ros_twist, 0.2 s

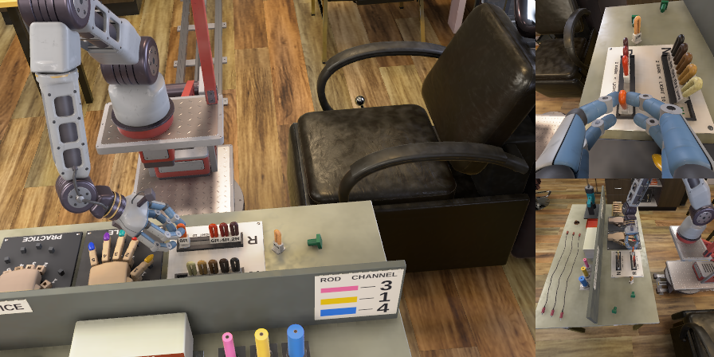R 712 107 56, -9 70 -71, 100 5 -7, 3, tips 18 -11 146, 18 7 143, -18 21 147, -18 -21 146. Camera 1620 322 1077, -72 1 -69, 6 100 -5

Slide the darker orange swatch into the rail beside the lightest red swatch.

twist: {linear: {x: 0.001, y: -0.001, z: -0.018}, angular: {x: 0.00, y: 0.00, z: 0.00}}
gripper: {position: 0.000}
thumb: {thumb_x: 0.000, thumb_y: 0.000, thumb_z: 0.000}
index: {index_x: 0.000, index_y: 0.000, index_z: 0.000}
middle: {middle_x: 0.000, middle_y: 0.000, middle_z: 0.000}
ring: {ring_x: 0.000, ring_y: 0.000, ring_z: 0.000}
